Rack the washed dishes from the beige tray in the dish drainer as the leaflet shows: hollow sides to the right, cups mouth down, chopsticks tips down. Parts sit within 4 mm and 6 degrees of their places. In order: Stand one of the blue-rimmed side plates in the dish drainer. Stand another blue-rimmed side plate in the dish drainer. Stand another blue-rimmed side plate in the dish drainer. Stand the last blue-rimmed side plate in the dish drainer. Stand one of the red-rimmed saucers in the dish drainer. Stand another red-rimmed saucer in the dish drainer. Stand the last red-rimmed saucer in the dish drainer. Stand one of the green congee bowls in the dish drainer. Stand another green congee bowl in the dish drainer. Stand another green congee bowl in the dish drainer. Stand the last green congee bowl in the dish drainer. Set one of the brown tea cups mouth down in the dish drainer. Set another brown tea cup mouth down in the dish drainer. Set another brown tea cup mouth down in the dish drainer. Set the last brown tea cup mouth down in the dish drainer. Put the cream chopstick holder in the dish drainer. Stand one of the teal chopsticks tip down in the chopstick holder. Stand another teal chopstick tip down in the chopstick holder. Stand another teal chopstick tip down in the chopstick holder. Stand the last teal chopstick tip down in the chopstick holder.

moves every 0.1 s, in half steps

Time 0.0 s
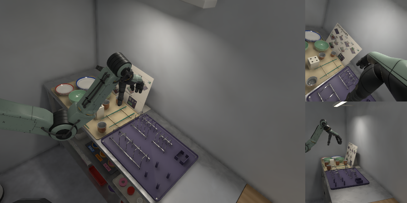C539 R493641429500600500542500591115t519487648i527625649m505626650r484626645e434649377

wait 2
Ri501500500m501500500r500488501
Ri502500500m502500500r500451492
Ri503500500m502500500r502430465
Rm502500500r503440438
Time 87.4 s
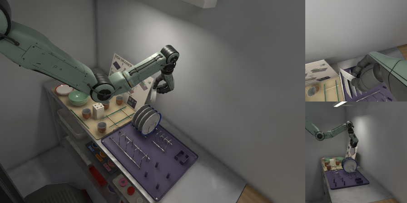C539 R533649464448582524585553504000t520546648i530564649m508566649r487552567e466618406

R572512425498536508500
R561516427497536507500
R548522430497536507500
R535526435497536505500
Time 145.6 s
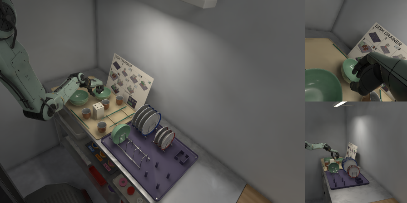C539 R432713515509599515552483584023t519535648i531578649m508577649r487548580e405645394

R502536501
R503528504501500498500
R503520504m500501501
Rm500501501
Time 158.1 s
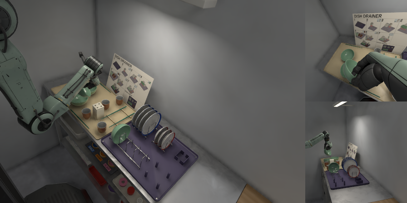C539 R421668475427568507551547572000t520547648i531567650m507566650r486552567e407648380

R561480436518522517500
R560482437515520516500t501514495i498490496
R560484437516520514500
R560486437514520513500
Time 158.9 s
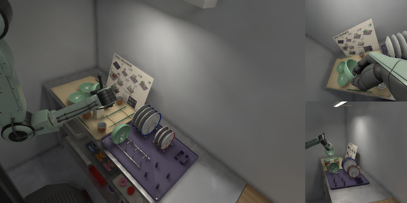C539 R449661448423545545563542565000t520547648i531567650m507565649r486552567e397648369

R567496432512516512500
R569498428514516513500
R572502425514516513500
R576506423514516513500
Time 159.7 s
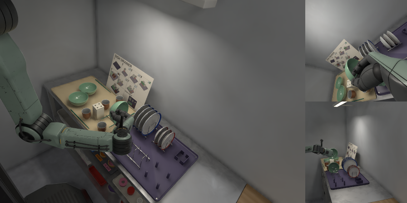C539 R481664416433518572571542556000t520547648i531567650m507565649r486552567e411648370

R560540437510514511500
R550546450507510508500t500515495m500494497
R536552466506508505500
R524552476505506504500
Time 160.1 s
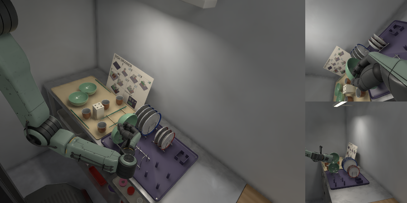C539 R491674406438509578573543553000t520546648i531567650m508564649r486552567e421646366

R513546486501504503500
R508536493
R501518498500500500500
R500504500
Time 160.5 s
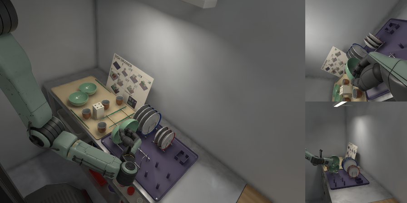C539 R493680404439507579573543552000t520546648i531567650m508564649r486552567e424646365

hold
hold
R497510507501506503500
R494522513501510507500
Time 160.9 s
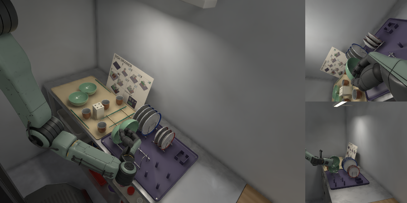C539 R493682405441507581574544550000t520546648i531567650m508564649r486552567e423646365

R497530512494508513500
R505532509485504517500
R511530510474500523500
R515526511468500527500
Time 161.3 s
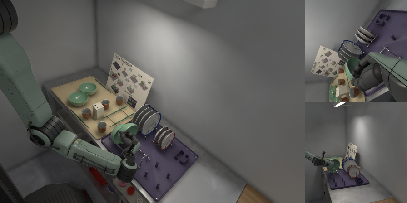C539 R494689408442509581567562541000t520546648i531567650m508564649r486552567e424646366

R516524514465502528500
R515522516462502529500
R513520515464502525500
R511520514469500519500
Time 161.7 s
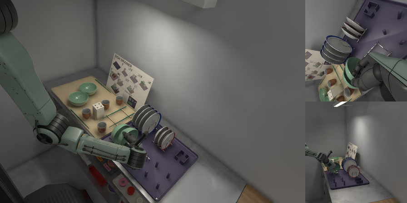C539 R497694411440519578552583520000t520546648i531567650m508565649r486552567e428645368

R508520511479500512500
R505518504488500508500
R499512502
hold
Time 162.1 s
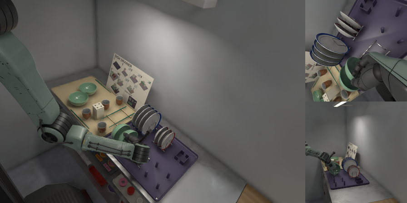C539 R498698412439522576547587513000t520546648i531566650m508565649r486552567e432644369

Rt499515494
hold
Rt499512496i498493497m500496498
Rt500504499i500498499m500499499
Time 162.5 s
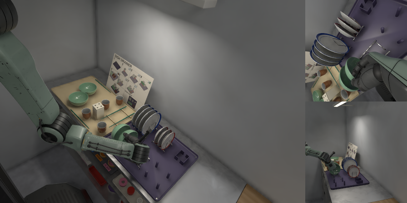C539 R498698412439522576548587513001t519546648i530566650m508565649r486552567e431644369

Rt500499500i500501500m500501500
hold
Rt500499500i500501500m500501500
Rt500499500m500501500
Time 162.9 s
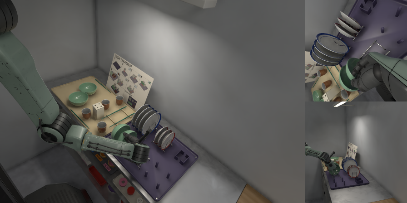C539 R498698412439522576548587513005t520544648i531570650m508567649r486552567e431644369

Rt500497500i500502500m500503500
Ri500502499
hold
hold
Rt500499500i500501500m500501500
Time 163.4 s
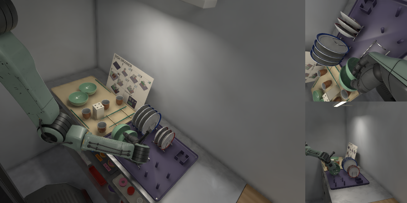C539 R498698412439522576548587513010t520542648i531572649m508569649r486552567e431644369

R502498496496502498500
R505496494494506495500t500498500m500502500r500499501
R506494492491508491500m500502500r500498506
R506490487488508488500m500502500
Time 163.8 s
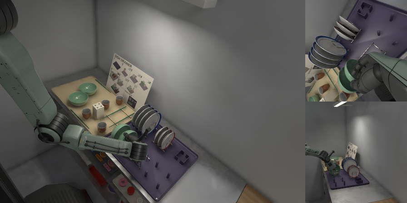C539 R499697410444530577553585506013t519540648i531573650m508572649r486550571e428645369

R506482483483510483500r501499506
R504476478482512481500m500501500r501499506
R500470480485512484500r501499506
R496472485488508488500
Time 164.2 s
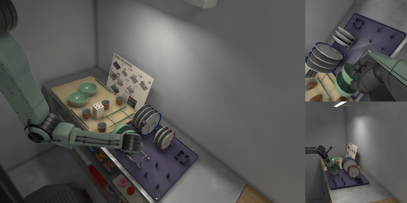C539 R500692406456546577563577490014t519540648i531573650m508573649r487548578e419647370

R497484492r500500502
hold
R502500501
hold
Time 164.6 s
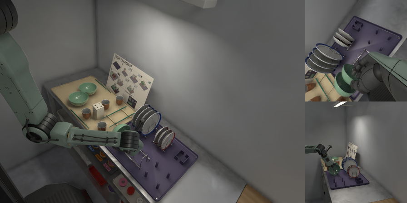C539 R500691405457548577564576489014t519540648i531573650m508573649r487549579e417647370

R501496503t500499500i500501500m500501500
R508484517498494495500
R515468534497488488500t500499500
R518458552496482480500t500499500
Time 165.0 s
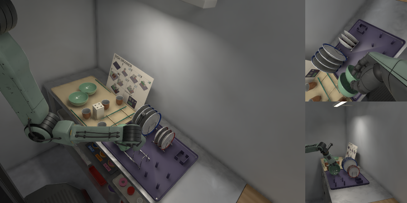C539 R502686410455552573570571492015t519539648i531574650m508574649r487549579e419647370

R514454568496476476500t500499500i500501500m500501500
R496456589493472472500t500499500
R476466604495470469500t500498500i500502500m500502500
R456480610495470469500
